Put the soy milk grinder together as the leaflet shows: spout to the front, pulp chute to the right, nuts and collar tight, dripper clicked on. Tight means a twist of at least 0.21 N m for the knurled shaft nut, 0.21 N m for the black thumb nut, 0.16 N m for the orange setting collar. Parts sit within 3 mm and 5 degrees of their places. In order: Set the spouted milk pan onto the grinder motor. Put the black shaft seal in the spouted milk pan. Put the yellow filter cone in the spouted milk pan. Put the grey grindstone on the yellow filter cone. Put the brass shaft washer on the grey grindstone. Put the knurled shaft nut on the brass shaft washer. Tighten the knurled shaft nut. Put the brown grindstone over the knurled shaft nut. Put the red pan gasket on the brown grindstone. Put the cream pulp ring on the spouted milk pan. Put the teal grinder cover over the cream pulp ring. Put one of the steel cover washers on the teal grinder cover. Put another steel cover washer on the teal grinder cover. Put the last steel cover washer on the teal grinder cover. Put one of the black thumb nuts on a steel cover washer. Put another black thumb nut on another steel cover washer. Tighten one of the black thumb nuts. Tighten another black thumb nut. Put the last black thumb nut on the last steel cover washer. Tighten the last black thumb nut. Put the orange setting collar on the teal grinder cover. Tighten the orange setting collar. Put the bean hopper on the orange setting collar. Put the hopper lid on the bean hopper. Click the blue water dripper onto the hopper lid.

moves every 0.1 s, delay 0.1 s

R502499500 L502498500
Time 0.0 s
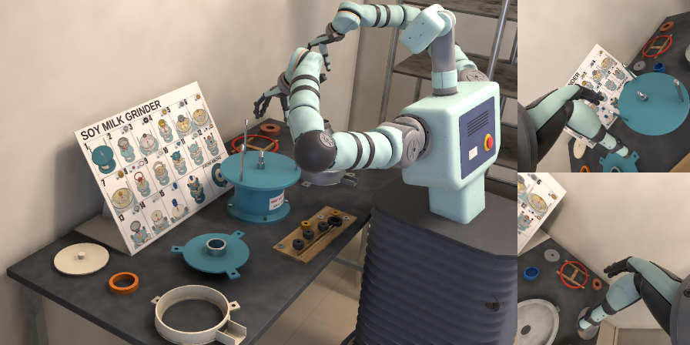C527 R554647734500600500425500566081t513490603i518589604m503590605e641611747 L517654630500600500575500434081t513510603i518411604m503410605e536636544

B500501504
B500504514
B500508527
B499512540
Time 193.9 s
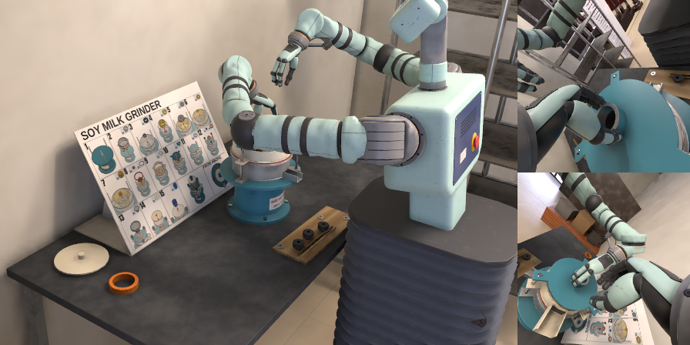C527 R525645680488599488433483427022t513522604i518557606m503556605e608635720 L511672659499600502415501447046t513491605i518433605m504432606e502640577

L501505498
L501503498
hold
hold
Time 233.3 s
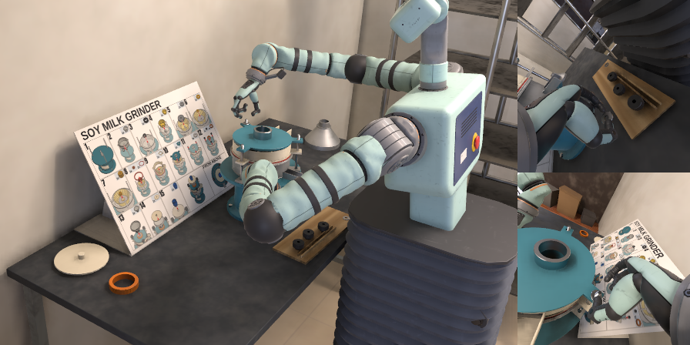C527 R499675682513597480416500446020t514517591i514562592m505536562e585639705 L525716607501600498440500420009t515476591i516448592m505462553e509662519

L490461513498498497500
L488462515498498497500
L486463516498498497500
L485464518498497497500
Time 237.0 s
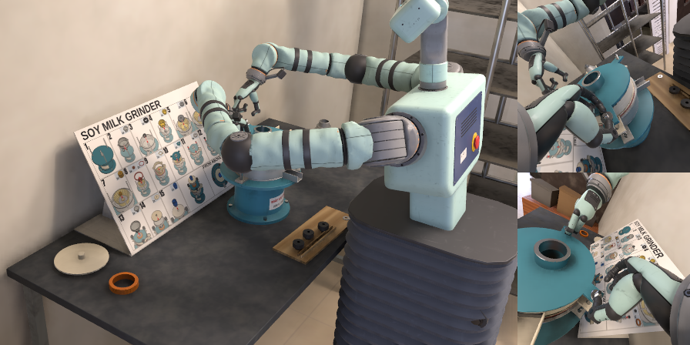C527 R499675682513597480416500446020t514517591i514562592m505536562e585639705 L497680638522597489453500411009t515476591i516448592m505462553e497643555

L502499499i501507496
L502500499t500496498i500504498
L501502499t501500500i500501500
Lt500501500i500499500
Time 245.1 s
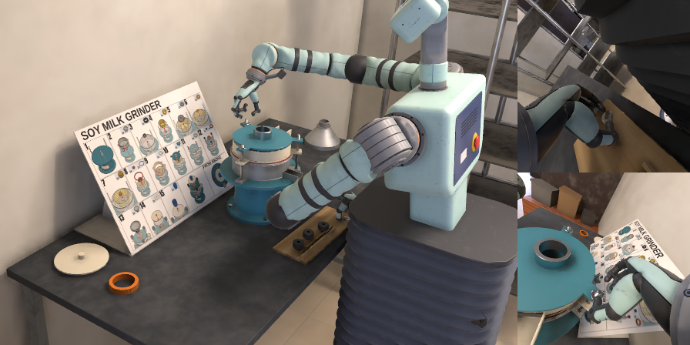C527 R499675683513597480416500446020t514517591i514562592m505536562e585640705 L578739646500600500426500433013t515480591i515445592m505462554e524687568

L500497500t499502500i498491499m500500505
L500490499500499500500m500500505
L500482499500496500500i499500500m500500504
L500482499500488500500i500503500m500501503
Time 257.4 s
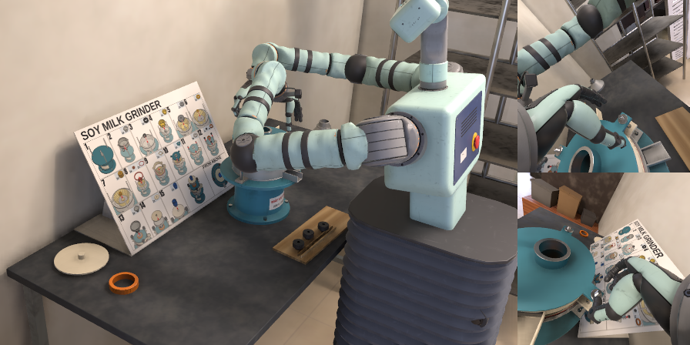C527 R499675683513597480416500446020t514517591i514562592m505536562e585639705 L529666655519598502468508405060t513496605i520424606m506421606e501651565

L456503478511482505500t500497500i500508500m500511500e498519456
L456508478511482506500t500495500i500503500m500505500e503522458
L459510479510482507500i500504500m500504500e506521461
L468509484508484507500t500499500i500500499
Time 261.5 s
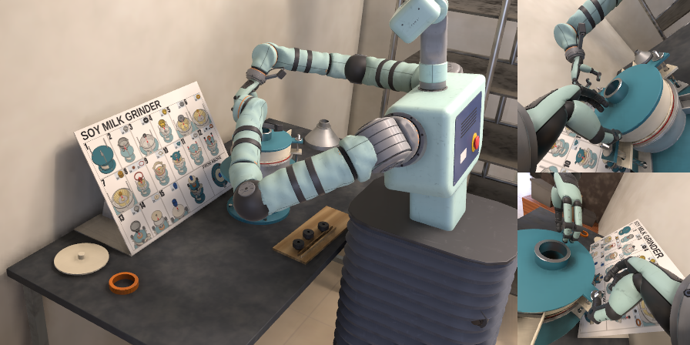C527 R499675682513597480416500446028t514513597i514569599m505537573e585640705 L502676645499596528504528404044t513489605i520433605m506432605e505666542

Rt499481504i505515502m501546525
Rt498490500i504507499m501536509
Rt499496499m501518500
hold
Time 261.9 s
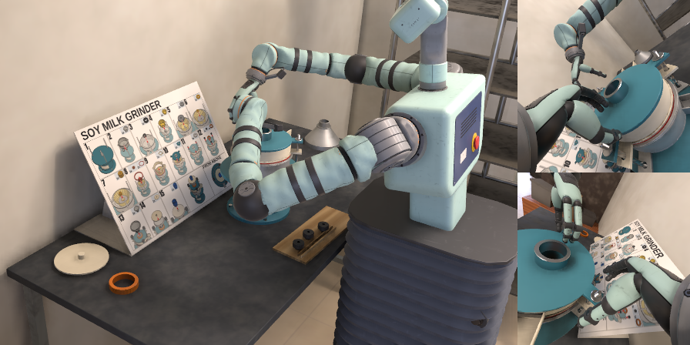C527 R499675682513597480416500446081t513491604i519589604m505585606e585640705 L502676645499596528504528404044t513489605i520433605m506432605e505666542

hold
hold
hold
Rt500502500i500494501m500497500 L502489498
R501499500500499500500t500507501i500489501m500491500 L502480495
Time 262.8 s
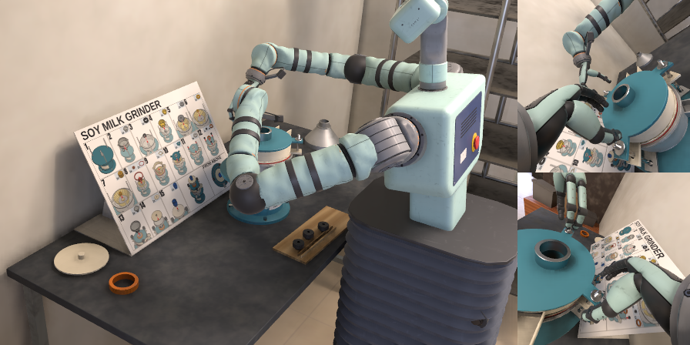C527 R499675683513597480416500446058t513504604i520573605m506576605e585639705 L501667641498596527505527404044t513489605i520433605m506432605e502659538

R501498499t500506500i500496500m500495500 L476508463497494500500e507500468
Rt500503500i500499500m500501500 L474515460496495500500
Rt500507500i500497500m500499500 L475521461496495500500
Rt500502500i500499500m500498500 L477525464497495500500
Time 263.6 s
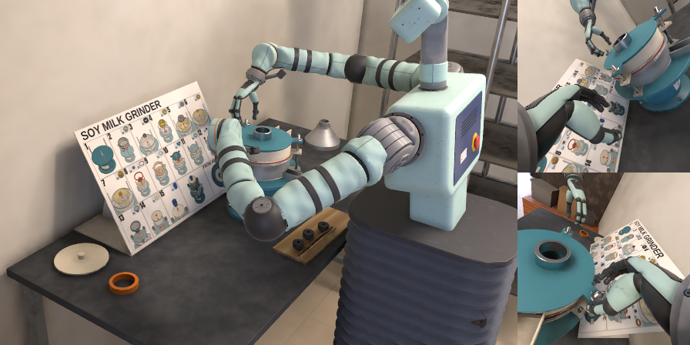C527 R499675682513597480416500446042t513512604i520567605m505568605e585639705 L482687611497598518520519404044t513489605i520433605m506432605e513663514

Ri500501500 L500513497499499501500
hold
hold
hold
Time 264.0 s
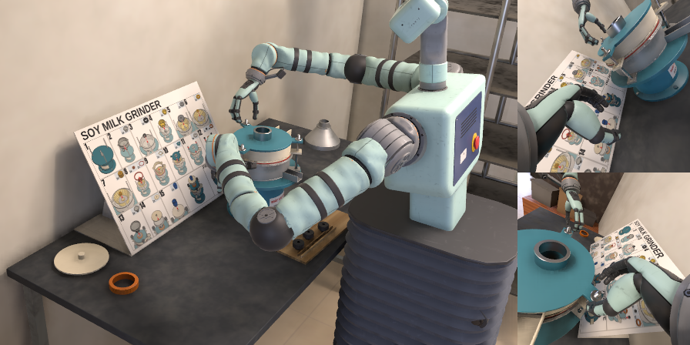C527 R499675682513597480416500446044t513511604i520568605m505568605e585639705 L481692610496598518521518404044t513489605i520433605m506432605e514665513

hold
hold
R501498496500499502500
R499494488498496506500
R496488478496491510500e498499498
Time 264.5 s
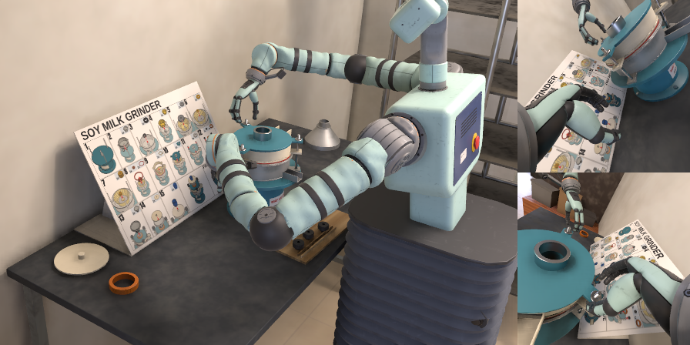C527 R499675681511597479416498445044t513511604i520568605m505568605e585640705 L481692610496598517521518404044t513489605i520433605m506432605e514665513

R494484466495488515500e498498499
R494477454492486521500e500500500
R497471445489484525500e500502500
R501464438486484527500e500503500
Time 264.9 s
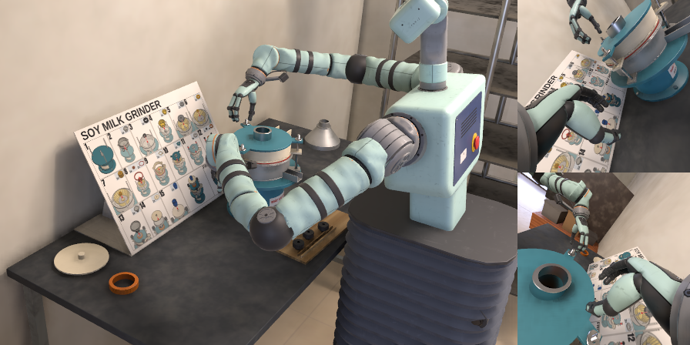C527 R495667664491595470432472432044t513511604i520568605m505568605e585639705 L481692610496598517521518404044t513489605i520433605m506432605e514665513

R507459433483486528500e501504500
R513456433480490527500e502504501
R519456436478494524500e502504501
R524460443478498518500e502506501
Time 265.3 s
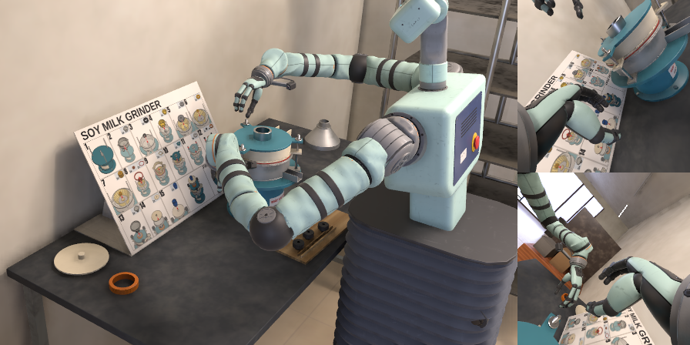C527 R499648634464574443464433435044t513511604i520567605m505568605e586639706 L481692610496598517521518404044t513489605i520433605m506432605e514665513

R527466451480503512500e503506501
R529477458484507506500e503507501
R532491465489508499500
R534505471495508493500e503507501
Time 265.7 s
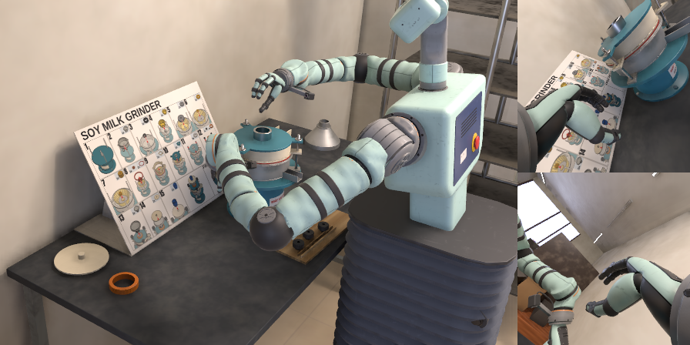C527 R510636614451552430471415457044t513511604i520567605m505568605e587640707 L481692610496598517521518404044t513489605i520433605m506432605e514665513

R536516476502507489500e503504501
R539526480508505487500e502503501
R542531484512502486500e502501502
R542531489514500487500e502499502
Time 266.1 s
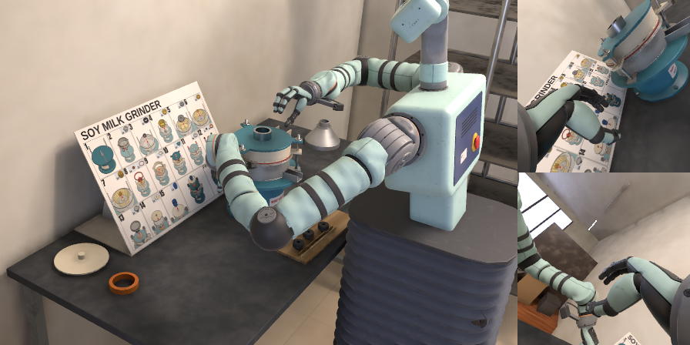C527 R526645604454564438453423456044t513511604i520567605m505568605e589643708 L481692610496598517521518404044t513489605i520433605m506432605e514665513

R539528493514498489500e502497502
R534523496512497491500e502496502
R527516498510497493500e501496501
R517509500507498496500e500496501
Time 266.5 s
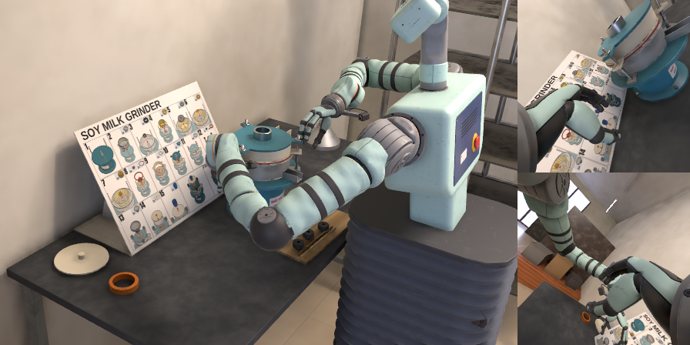C527 R542658602466580451444441442044t513511604i520567605m505568605e589643708 L481692610496598517521518404044t513489605i520433605m506432605e514665513

R508503500503499498500e500497501
hold
hold
hold
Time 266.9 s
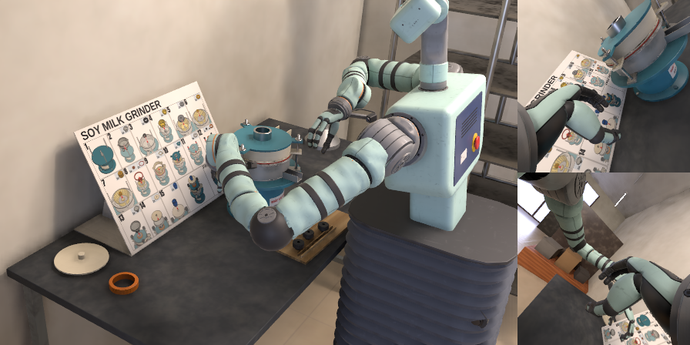C527 R545660602469583454443445438044t513511604i520567605m505568605e589642708 L481692610496598517521518404044t513489605i520433605m506432605e514665513

R501500500
R500506503503499499500e501501501
R499519508508498498500e502502501
R498535513514496497500e504505502
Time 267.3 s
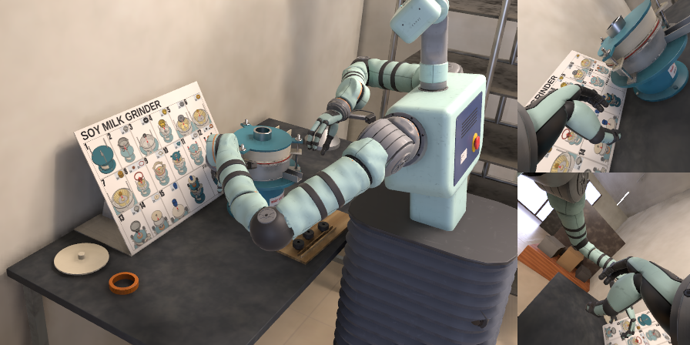C527 R545664604471586459444450434044t513511604i520567605m505568605e590643708 L481692610496598517521518404044t513489605i520433605m506432605e514665513

R500549519519493496500e505507502
R505558523521489494500e506509502
R510563526521485492500e506510502
R516562527519482491500e506509502
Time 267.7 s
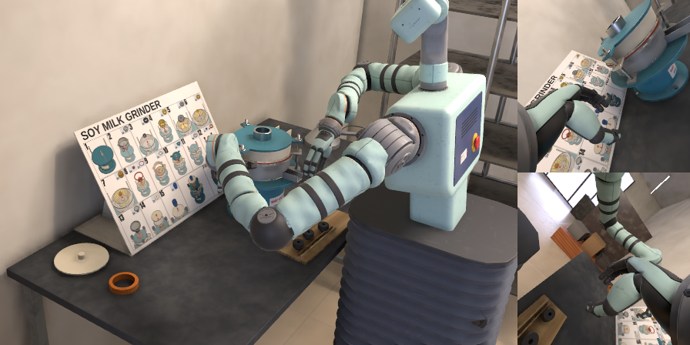C527 R546690614483597483453477415044t513511604i520567605m505568605e592648709 L481692610496598517521518404044t513489605i520433605m506432605e514665513

R521558526516480491500e506509501
R523550524512480492500e505508501
R522540520508483493500e504506501
R518529514505487495500
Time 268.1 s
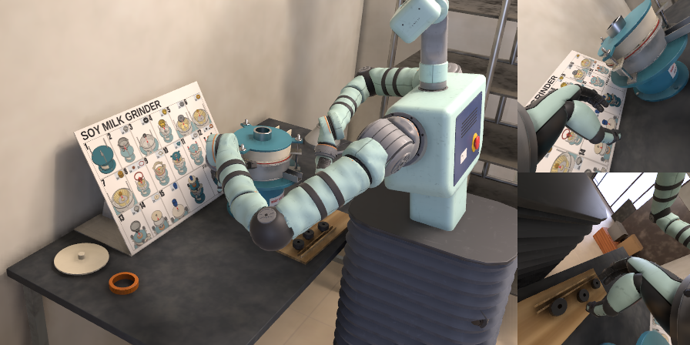C527 R556713625497600498478497402044t513511604i520567605m505568605e595652710 L481692610496598517521518404044t513489605i520433605m506432605e514665513

R512517509502491497500
R506507504
R503501501501499499500
hold
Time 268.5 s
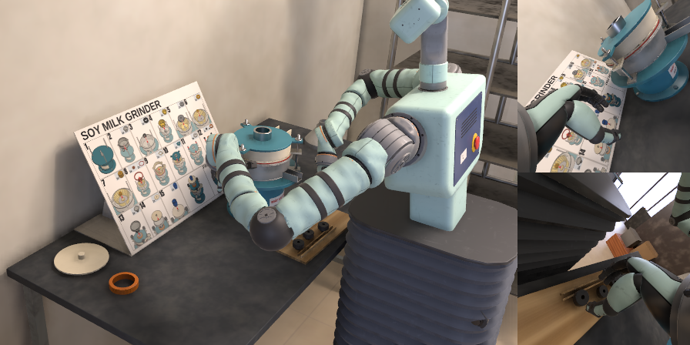C527 R559718628500600500486500401044t513511604i520567605m505568605e596653710 L481692610496598517521518404044t513489605i520433605m506432605e514665513

hold
R500511498500500501500
R499522497
R500525498
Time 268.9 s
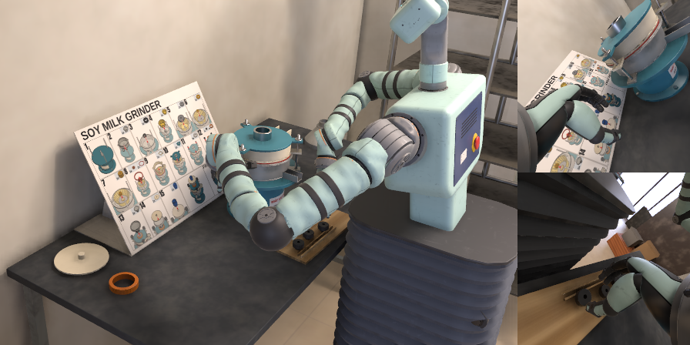C527 R558724627500600500487500401044t513511604i520567605m505568605e596657709 L481692610496598517521518404044t513489605i520433605m506432605e514665513

R501523499
R501519500
R501514500
R501507500
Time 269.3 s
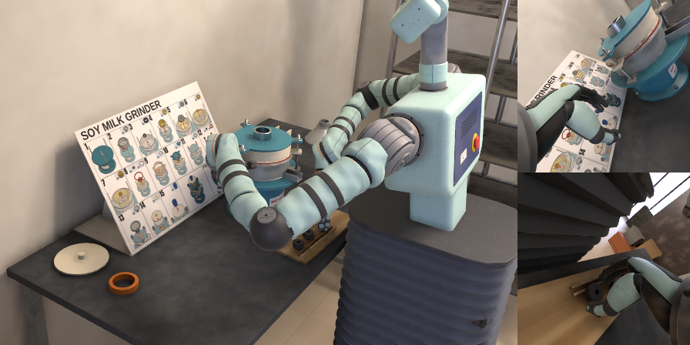C527 R558733627500600500487500401044t513511604i520567605m505568605e597663706 L481692610496598517521518404044t513489605i520433605m506432605e514665513

R501501500
hold
Rt500503500i500497500m500497500
Rt500505500i500495500m500495500
Ri500495500
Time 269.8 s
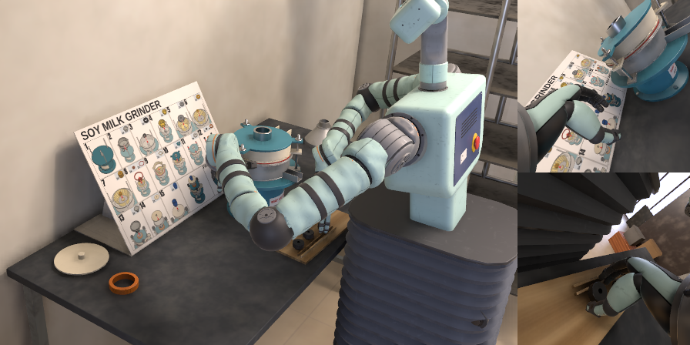C527 R558733627500600500486500401041t513512604i520566605m505566605e597663706 L481692610496598517521518404044t513489605i520433605m506432605e514665513

R501499500t500505500i500495500m500495500
Rt500504500i500495500m500495500
Rt500504500i500495500m500495500
Rt500504500i500495500m500495500
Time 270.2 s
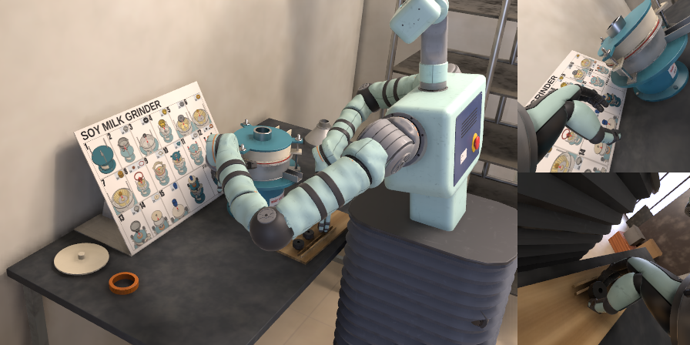C527 R558734627500600500486500401029t513518605i520560605m505560605e597663706 L481692610496598517521518404044t513489605i520433605m506432605e514665513

Rt500501500i500495500m500495500
Rt500503500i500499500m500499500
Rt501510498i499497499m500497499
Rt501517496i499495498m500495498
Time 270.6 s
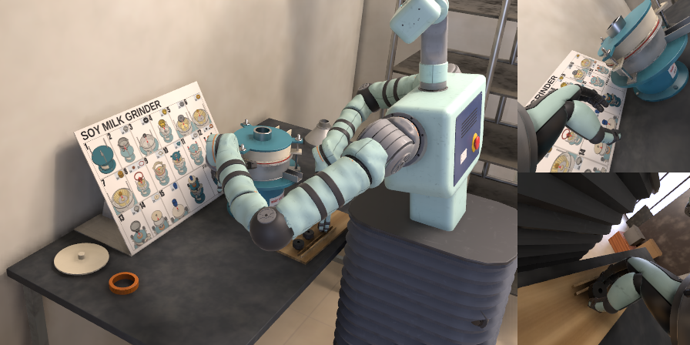C527 R558733627500600500486500401027t513518605i520557606m505557606e597663706 L481692610496598517521518404044t513489605i520433605m506432605e514665513

Rt501517495i499493498m500493497
Rt501510498i500495499m500495498
hold
hold
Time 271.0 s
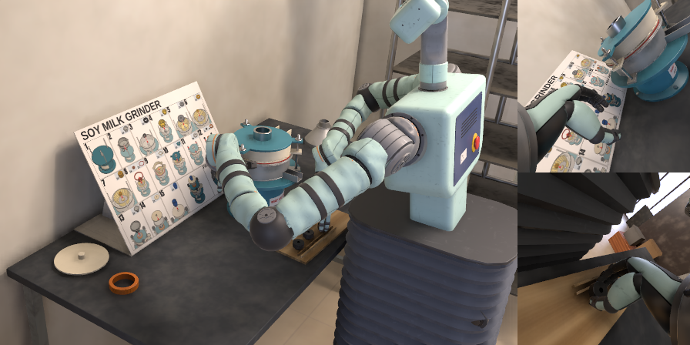C527 R558734627500600500486500401024t513520604i520557605m506558605e597663706 L481692610496598517521518404044t513489605i520433605m506432605e514665513

R501488501 L509503499499504500500t500499500m500501500
R501479503 L519509498498509499500
R502477514 L531516497497512499500
R503478528 L540522496496514500500
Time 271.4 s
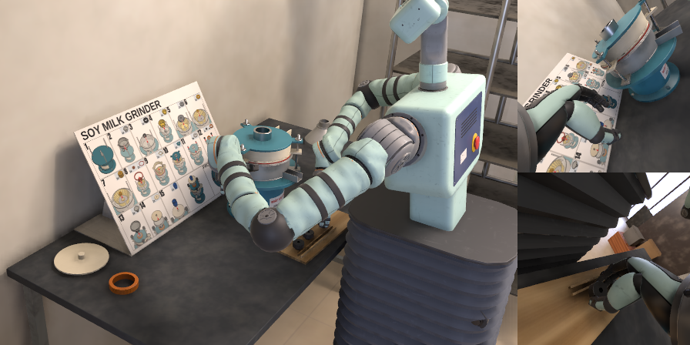C527 R558728628500600500486500401025t513520604i520557605m506558605e598658709 L486695609498599516512516402044t513489605i520433605m506433605e515667512

R503482540t501512497m499494498 L544524495496514500500
R503486546t501513496i499494498 L546524495496514500500
R503488549t501515496i499493498m499493497 L546524495496514500500e511514498
R503490550 L545525494496514500500e512516499
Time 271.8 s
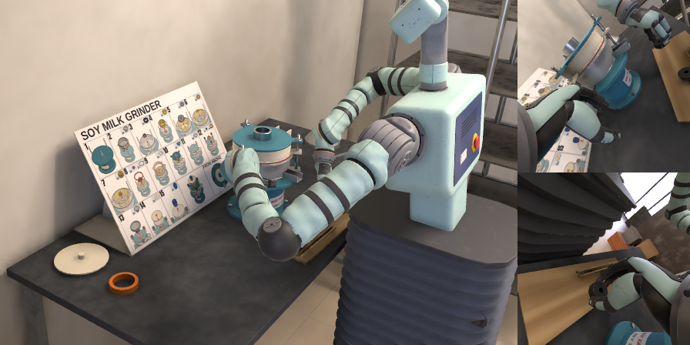C527 R558721646499600500486500401024t513521604i520557605m505558605e609649718 L506707608500600510491510401043t513489605i520433605m506433605e520672510

R502492550t501516496i498491498m500491497 L545525494497514500500
R502493548 L545524494497514500500
R502494541 L545524495496515501500
R502496531 L542523495496515501500
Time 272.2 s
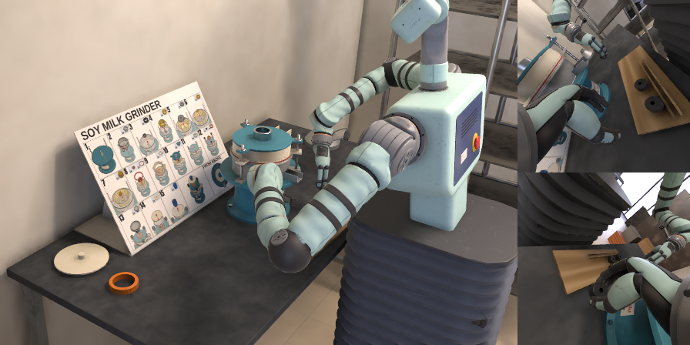C527 R559718668499600500486500401024t513520604i520556605m505557605e620645722 L526718605501600505470505405043t513489605i520433605m506433605e525678510

R502498516t501514497i499493498m500493498 L533518496497513501500
R501498504t501511498i500495499m500494499 L523512496497510501500
R500498500m500494498 L512505497498505500500
Rt501512497 L504500499
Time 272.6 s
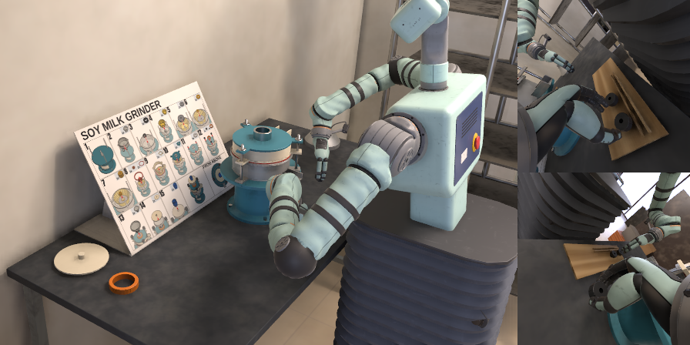C527 R559717674499600500486500401024t513520605i520556605m505557605e621644722 L538726604500600500454500411043t513489605i520433605m506433605e527681512

hold
hold
hold
hold
hold
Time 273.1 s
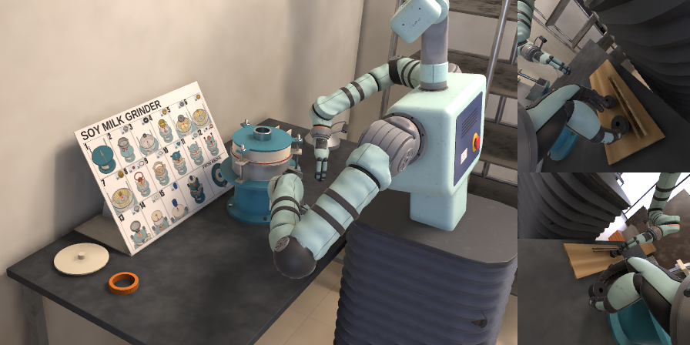C527 R559717674500600500486500401024t513520604i520556605m505557605e621644722 L539726604500600500454500411043t513489605i520433605m506433605e527681512

R500499499 L500499499
hold
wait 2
L500507499501501500500e506506500
L500516498
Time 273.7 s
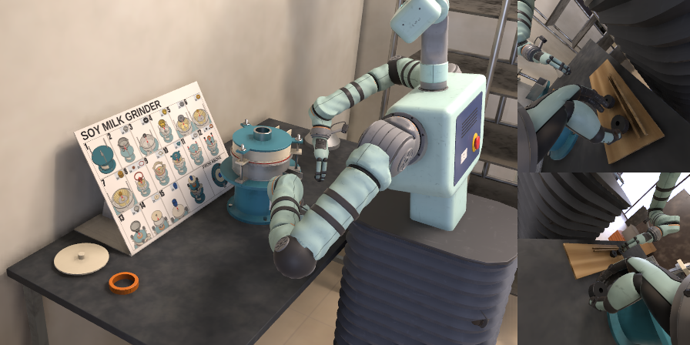C527 R558717674500600500486500401024t513520604i520556605m505557605e621645722 L538727604500600500454500411043t513489605i520433605m506433605e528682512

L500517498
L500513499
L501506499
L501501500
